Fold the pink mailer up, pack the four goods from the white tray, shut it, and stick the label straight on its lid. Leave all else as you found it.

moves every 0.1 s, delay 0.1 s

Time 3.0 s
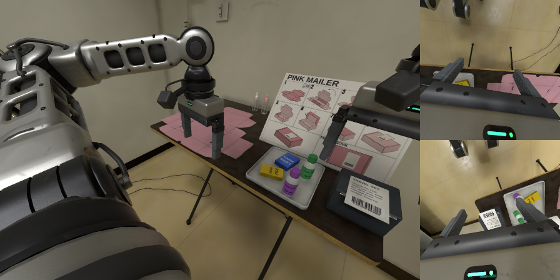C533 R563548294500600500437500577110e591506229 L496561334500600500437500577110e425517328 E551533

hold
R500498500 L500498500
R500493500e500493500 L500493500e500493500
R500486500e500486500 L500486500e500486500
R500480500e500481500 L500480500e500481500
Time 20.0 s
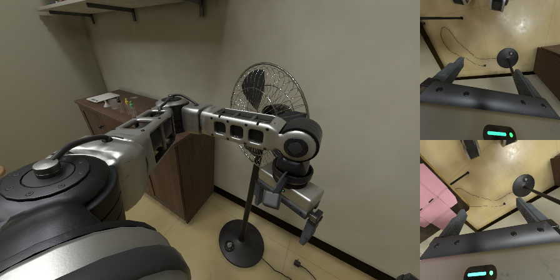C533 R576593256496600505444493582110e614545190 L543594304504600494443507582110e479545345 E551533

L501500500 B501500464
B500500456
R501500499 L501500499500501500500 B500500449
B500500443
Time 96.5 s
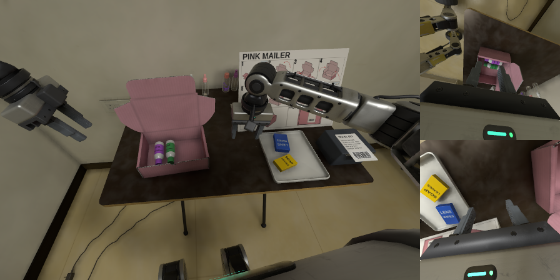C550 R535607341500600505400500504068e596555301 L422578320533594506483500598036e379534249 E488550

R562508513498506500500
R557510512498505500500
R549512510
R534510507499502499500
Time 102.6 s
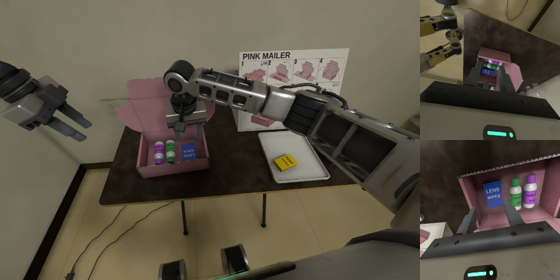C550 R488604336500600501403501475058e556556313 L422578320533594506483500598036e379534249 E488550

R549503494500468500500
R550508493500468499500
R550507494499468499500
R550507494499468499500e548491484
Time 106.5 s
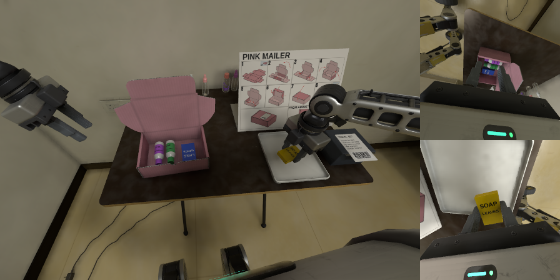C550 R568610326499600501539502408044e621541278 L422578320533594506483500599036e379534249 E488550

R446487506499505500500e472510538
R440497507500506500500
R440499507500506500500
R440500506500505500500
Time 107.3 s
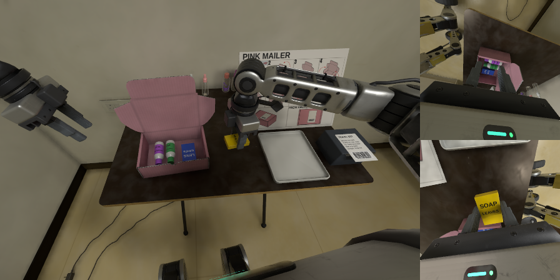C550 R521602332500600501523500403044e588550307 L422578320533594506483500598036e379534249 E488550

R441499507500504500500
R442503506
R445511506e448501505
R460529505501500501500e462508499
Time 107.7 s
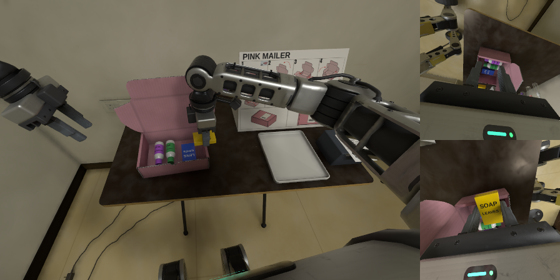C550 R495602334501600500517500401044e564552314 L422578320533594506483500598036e379534249 E488550

R478544503e478517494
R492539501
R498524501
R501516501
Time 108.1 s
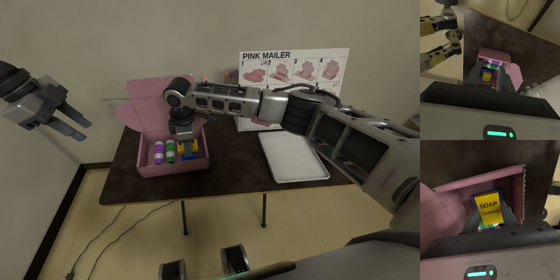C550 R483616336500600500517500401044e551557313 L422578320533594506483500598036e379534249 E488550

R501515500
R501509500
R501503500500500500510
R500500500500500500509
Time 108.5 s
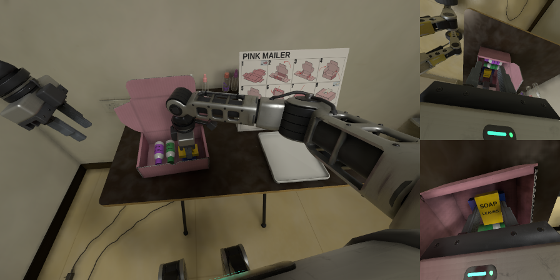C550 R483622336500600501517501401044e551559312 L422578320533594506483500598036e379534249 E488550

R500500500
hold
hold
hold
hold
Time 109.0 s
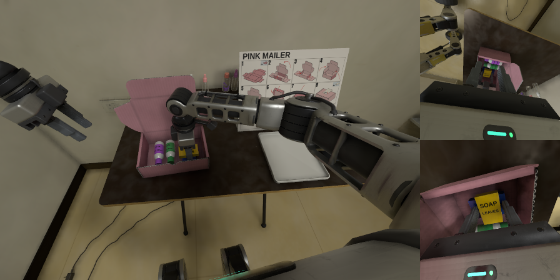C550 R483622336500600500517501401053e551559312 L422578320533594506483500598036e379534249 E488550

hold
R500473500 L512484512500500497500
R501447500500500500483 L523468524500500495500
R507437500500500501500 L528461529500500494500
R516440500499500502500 L527463529500500494500
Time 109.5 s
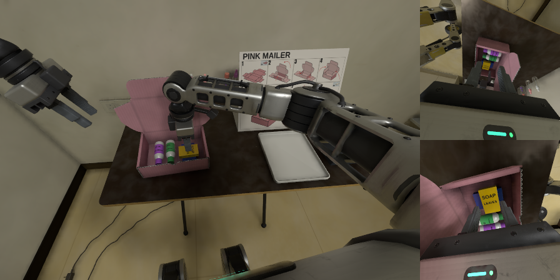C550 R484607336500600501517501401036e552555314 L428569326538592506483501599036e382532255 E488550

R529446499498500506500e537478505 L527466533501500494500e522485534
R541453499498500509500 L527472537501500495500
R549459501497500510500 L526481543501500495500
R547462506497500510500 L522490544500500494500
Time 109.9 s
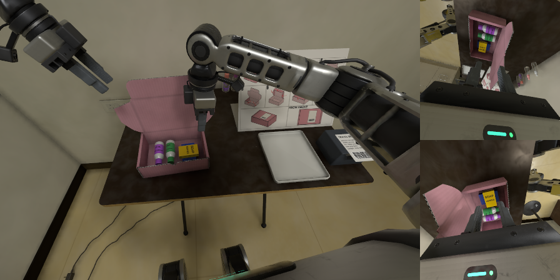C550 R497585336489599499517501401036e567546315 L440556341546589506483502599036e392527270 E488550

R532469525497500511500 L513497528
R515477544497500511500 L504500510
R498487555497500510500
R488494556497500509500
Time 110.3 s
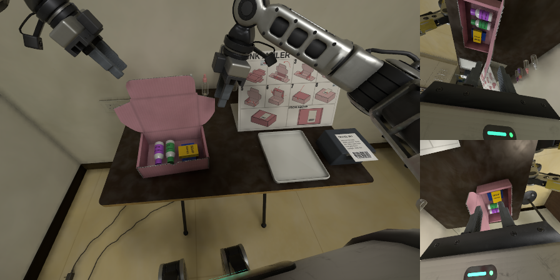C550 R509573349473596495517499401036e581542313 L445554351549587506483503599036e403525280 E488550

R490499536498500506500
hold
hold
hold
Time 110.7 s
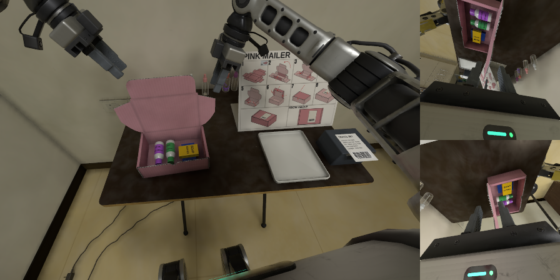C550 R506572361467594492517498402036e572540315 L445554351549587506483503599036e403525280 E488550

hold
hold
L506510500
L512521501
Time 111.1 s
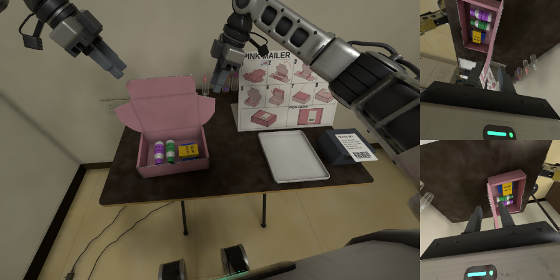C550 R506572361467594492517498401036e572541315 L445555351549587506483503599036e403525280 E488550

L516528502
L515526502
L510517501
Le500500500
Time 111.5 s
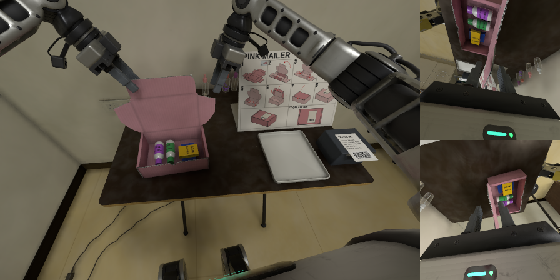C550 R506572361467594492517498401036e572541315 L451565352549587506483503599036e404531281 E488550

hold
hold
hold
L500500500500500500464
hold
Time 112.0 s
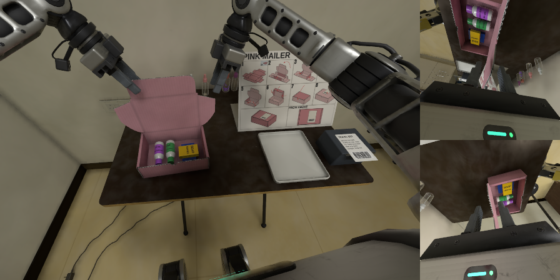C550 R506572361467594492517498401036e572541315 L452566352549587506483503599036e404531281 E488550

hold
hold
hold
hold
L500501500503500500500
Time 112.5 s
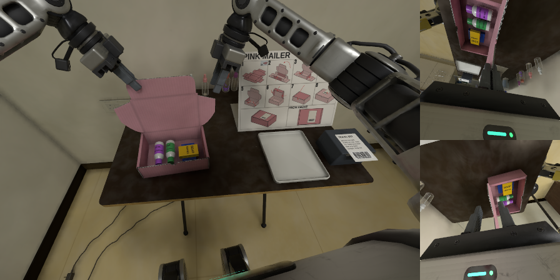C550 R506572361467594492517498401036e572541315 L452566352549587506483503599002e404531281 E488550

L500502499510500502500
L500503499516500503500
L500504499517500503500
L499505500517500503500
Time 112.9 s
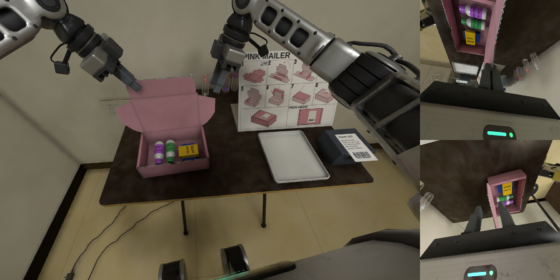C550 R506572361467594492517498401036e572541316 L452566352547586518483489598002e399532277 E488550

L499506500517500503500
L499507500518500503500e483506481
L499507500518500503500e485506482
L500508500517500503500e487506483
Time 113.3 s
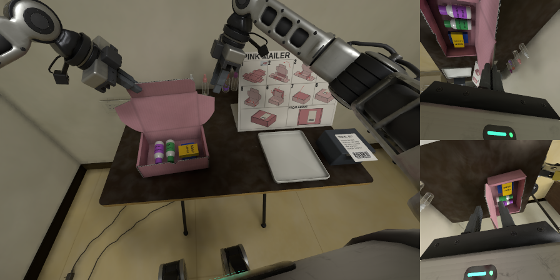C550 R506572361467594492517498401036e572541316 L452567351543581539484464592002e391534269 E488550

L499508500516500503500
L499509500516500503500
L499509501517500503500
L499510501516501503500
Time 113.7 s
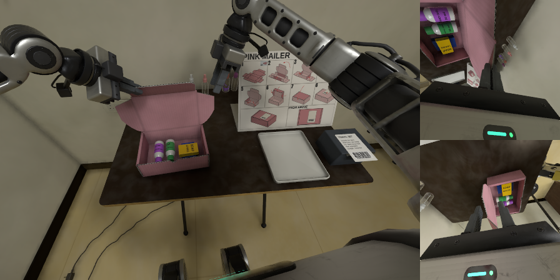C550 R506572361467594492517498401036e572541316 L452568351540570559486441579002e386537262 E488550

L499510501516501503500
L500509500512500502500
L500507500505500501500
R500500501
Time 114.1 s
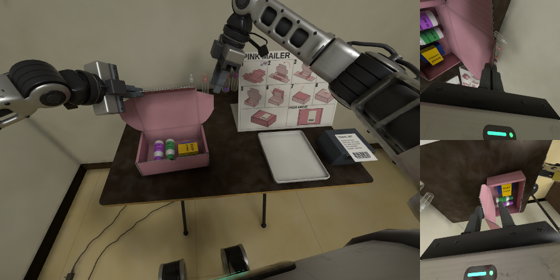C550 R506572361467594492517498401036e572541316 L452570351537555575489423563002e383542257 E488550

hold
hold
L500506499503500500500
L500507499507500501500
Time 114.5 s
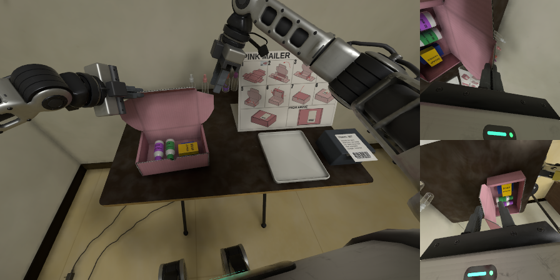C550 R506572361467594492517498401036e572541316 L452570352537554575489422562002e383542256 E488550

L500508499508501501500
L500508499508501501500
L500508499508500501500
L500508499508500502500
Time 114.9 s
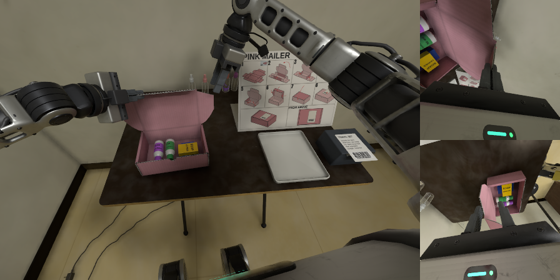C550 R506572361467594492517498401036e572541316 L452571351536544582491414551002e383547253 E488550

L500508499508500502500
L500508499509500502500
L500508499509500502500
L500508499508500501500
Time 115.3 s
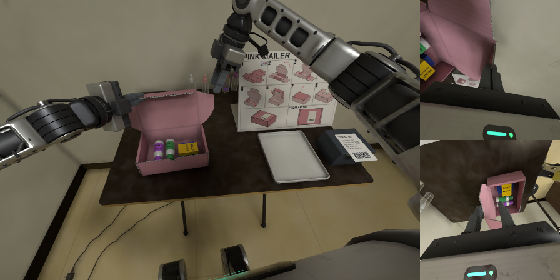C550 R506572361467594492517498401036e572541316 L452572350535532588493407537002e383554250 E488550

L500508500508500501500
L500508500508500502500
L500508500509501502500
L500508500509501501500
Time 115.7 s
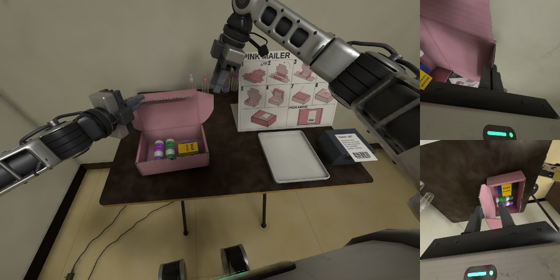C550 R506572361467594492517498401036e572541316 L452574350534520592496403522002e385563246 E488550

L500508500508500501500
L500507500506500501500
L500503499497500500500
L500499499488500498500
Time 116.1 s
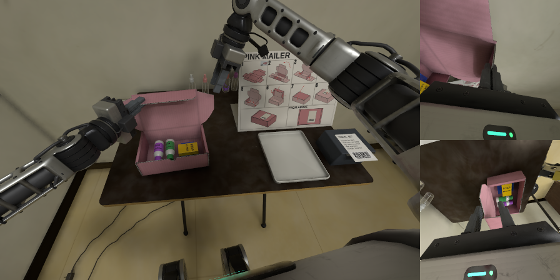C550 R506572361467594492517498401036e572541316 L452575350534507594498400508002e389572241 E488550

L500498499483500497500
L500497498483500497500
L500496497483500497500
L500496498483500497540
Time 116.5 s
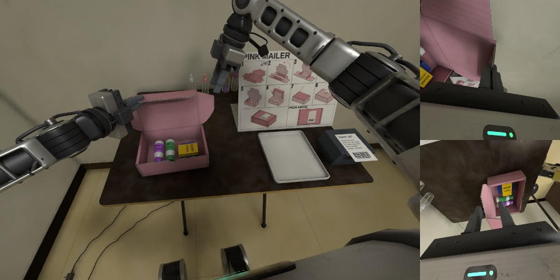C550 R506572361467594492517498401036e572541316 L452573349535526590495404529002e384558247 E488550

L500496498484500497540
L500497497487500498540
L501495498493500499518
hold
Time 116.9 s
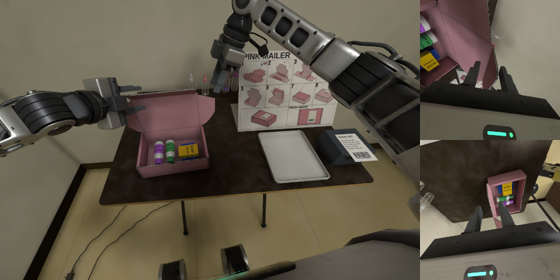C550 R506572361467594492517498401036e572541315 L452571347536545582491414551042e382547251 E488550

hold
hold
L500500500
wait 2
L492490483
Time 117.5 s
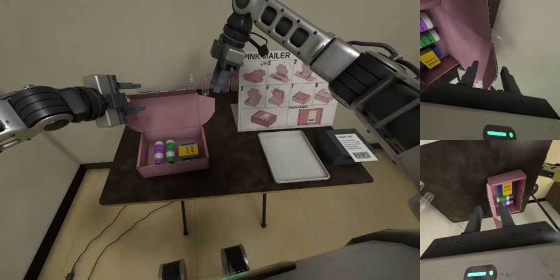C550 R506572361467594492517498401036e572541315 L452571347536546581491415552050e382546251 E488550

L483482467498500500486
L477485473489499500500
L475493488479498499500
L473498496472497499500
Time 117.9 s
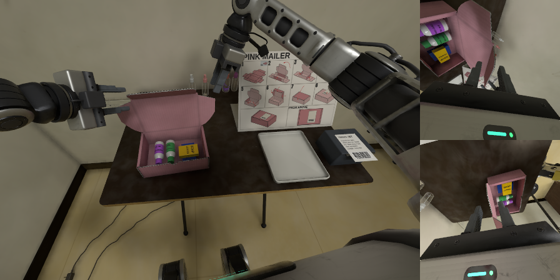C550 R506572361467594492517498401036e572541316 L445565338535555576490421561036e377540243 E488550

L470500498468497500500
L471503503467498499500e509483527
L476508512467498499500
L483512518468497499500
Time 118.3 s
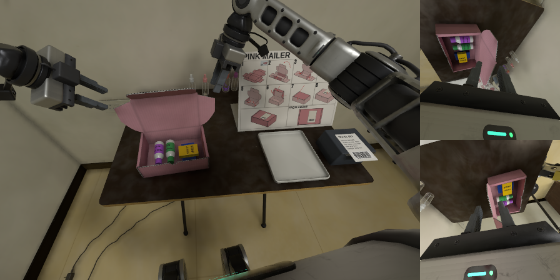C550 R506572361467594492517498401036e572540315 L432566338534583544486458590036e379531249 E488550

L491513520472497499500
L495512520476498500500
L497510516481498501500
L498506508490499501500
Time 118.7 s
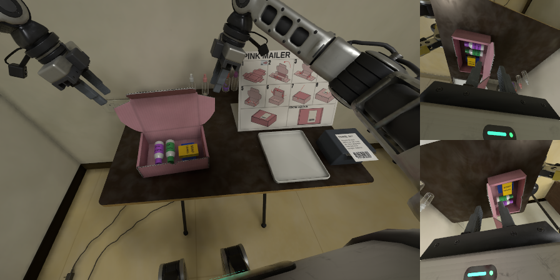C550 R506572361467594492517498401036e572540315 L428571346534594509483497599036e392529270 E488550

hold
L499500500500499500500
hold
hold
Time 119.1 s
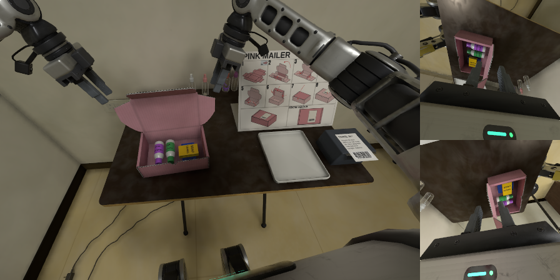C550 R506572361467594492517498401036e572540315 L428572348534594504482502598036e397528275 E488550

R495512500 L504512501
R491523499501501500500 L507523502
R490528499 L509529503
R491524498e498509498 L509525502
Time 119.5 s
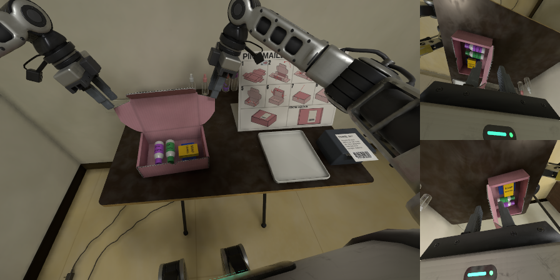C550 R503578361467594493516499401036e571543315 L430578348534594504482502598036e397531275 E488550

R494515498e499504499 L506515500
L502505500
hold
R501499501500500500464 L500499500500500500464
